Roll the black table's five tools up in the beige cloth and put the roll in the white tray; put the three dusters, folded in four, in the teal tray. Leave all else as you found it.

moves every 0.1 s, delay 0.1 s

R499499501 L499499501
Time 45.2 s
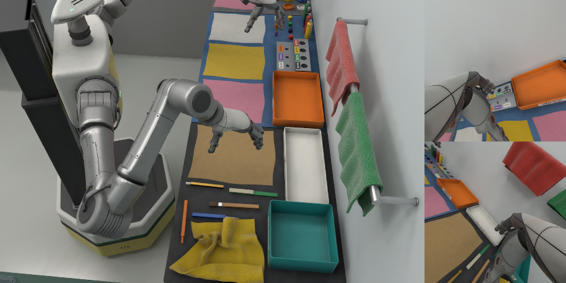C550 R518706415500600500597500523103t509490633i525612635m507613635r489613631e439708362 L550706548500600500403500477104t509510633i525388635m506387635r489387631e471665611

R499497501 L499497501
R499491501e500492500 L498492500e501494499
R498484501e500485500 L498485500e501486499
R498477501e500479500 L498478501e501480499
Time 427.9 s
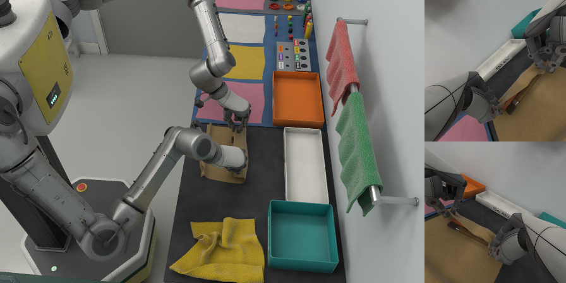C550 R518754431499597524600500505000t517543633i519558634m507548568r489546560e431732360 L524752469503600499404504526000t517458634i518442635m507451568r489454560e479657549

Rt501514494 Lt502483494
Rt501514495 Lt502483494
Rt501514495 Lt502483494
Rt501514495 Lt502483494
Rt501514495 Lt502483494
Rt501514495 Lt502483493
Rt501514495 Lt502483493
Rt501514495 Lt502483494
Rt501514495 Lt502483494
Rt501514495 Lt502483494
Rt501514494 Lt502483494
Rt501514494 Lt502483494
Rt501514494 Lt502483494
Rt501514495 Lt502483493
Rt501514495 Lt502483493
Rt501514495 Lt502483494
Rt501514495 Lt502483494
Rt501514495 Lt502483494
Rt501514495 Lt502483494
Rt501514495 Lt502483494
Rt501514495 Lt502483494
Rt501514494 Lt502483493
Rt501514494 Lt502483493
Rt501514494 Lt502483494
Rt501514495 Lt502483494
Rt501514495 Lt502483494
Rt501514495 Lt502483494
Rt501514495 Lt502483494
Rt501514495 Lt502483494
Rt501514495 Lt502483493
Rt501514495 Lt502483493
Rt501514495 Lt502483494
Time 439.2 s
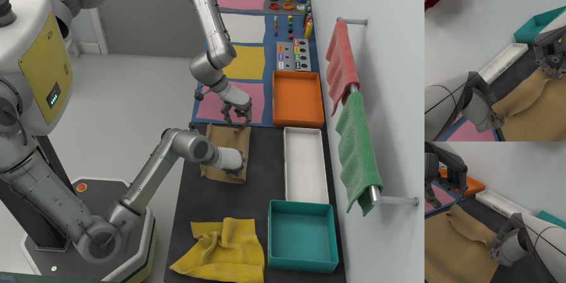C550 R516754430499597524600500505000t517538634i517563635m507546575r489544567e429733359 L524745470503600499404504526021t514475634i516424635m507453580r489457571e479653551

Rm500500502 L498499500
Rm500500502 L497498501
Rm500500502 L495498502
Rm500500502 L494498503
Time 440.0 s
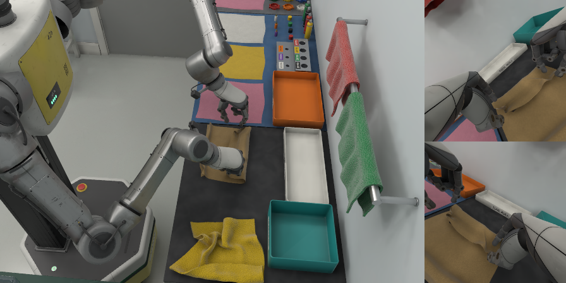C550 R516753429499597524600500505011t515531634i516570635m507547580r489544571e429733359 L521744472504600499404504526017t515472634i517426635m507453580r489456571e477652554

R493491500497501499500t500499500i500501500 L485499506500499500500t500493499i500507499m500500498r500500498
R488489501494502499500t500497500i500502500 L483500506500498500500t499500500i500500501m500500501r501500500
R484489502492503499500 L481501506500498501500m500500501r500500501
R482489502491503499500i500502500 L480501505501498501500t499505501
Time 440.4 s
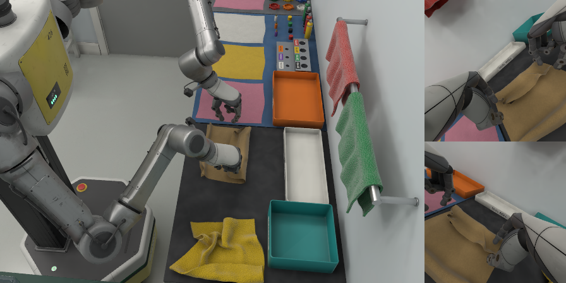C550 R513749429500598519600499503015t515528634i516573635m507547580r489544571e430733360 L515745474504600499403504525013t515470633i517428635m507453579r489457570e475653557

R479492502491503499500 L479502505501498501500
R476497502492503500500e500501505 L478503505500498501500e498502503
R475501503493503500500e498503504 L479504505500497500500
R476503503493502500500 L480504504
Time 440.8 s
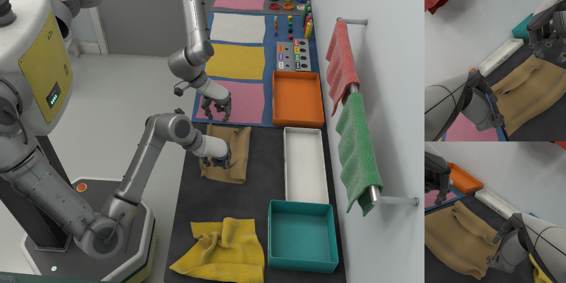C550 R504747430502600507600498498017t515527634i516574635m507547580r489544571e429734362 L506746477502600499402503522018t515474634i517426636m507453580r489456571e474654560

R480503502494502501500 L484504502501499501500
R487502501 L490503501501499501500
R493501501 L495501500
R497500500499500500500
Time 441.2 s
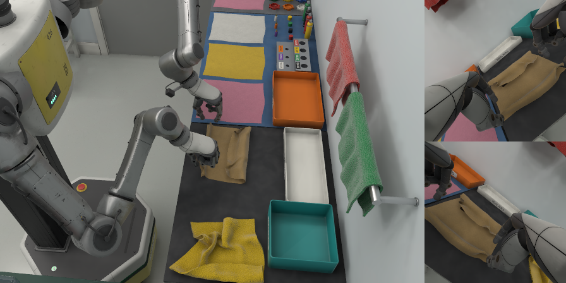C550 R497748431502600500600498496017t515527634i516574635m507547580r489544571e428735364 L500748478502600500402502519018t515474634i517426636m507453580r489456571e473656560

L499499500500500500500
hold
hold
L499499499
